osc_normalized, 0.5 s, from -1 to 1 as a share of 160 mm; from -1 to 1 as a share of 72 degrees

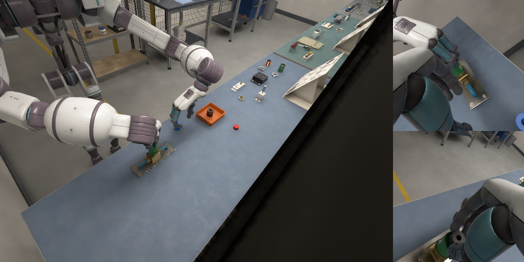R 752 64 126, -1 -2 -100, -60 80 -1, 17, tips 21 40 153, 34 77 154, 9 77 154. L 748 243 165, 1 0 -100, 0 100 0, 52, tips 21 -22 153, 30 -94 155, 6 -94 155. Camera 1213 -183 804, -43 50 -75, 68 73 9

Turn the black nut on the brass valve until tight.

[0.002, -0.001, 0.002, -0.003, -0.007, -0.599, 0.96, 0.000, 0.000, 0.000, 0.000, -0.005, -0.007, 0.000, 0.000, 0.000, -0.001, 0.000, 0.000, 0.000, 0.000, 0.000, 0.13, 0.000, 0.000, 0.000, 0.000, 0.000, 0.000, 0.000, 0.000, 0.000]
